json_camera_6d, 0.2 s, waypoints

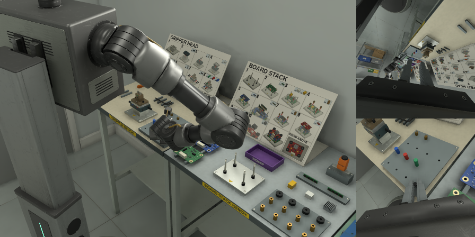R -57 77 1491, -2 21 98, 100 -3 2, 8. L -416 -243 1613, 63 77 9, 49 -48 73, 21. Base. Camera 1774, -1 -84 -54
{"right": {"position": [-0.057, 0.077, 1.491], "rotation": [-0.033, -0.978, 0.207, 0.999, -0.029, 0.024], "gripper": 0.008}, "left": {"position": [-0.416, -0.243, 1.613], "rotation": [-0.604, 0.417, 0.679, 0.488, -0.480, 0.729], "gripper": 0.021}, "base": [0.000, 0.000, 0.000]}

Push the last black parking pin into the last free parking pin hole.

{"right": {"position": [-0.058, 0.061, 1.481], "rotation": [-0.028, -0.978, 0.209, 0.999, -0.024, 0.022], "gripper": 0.000}, "left": {"position": [-0.416, -0.243, 1.613], "rotation": [-0.605, 0.417, 0.679, 0.488, -0.480, 0.729], "gripper": 0.021}, "base": [0.000, 0.000, 0.000]}
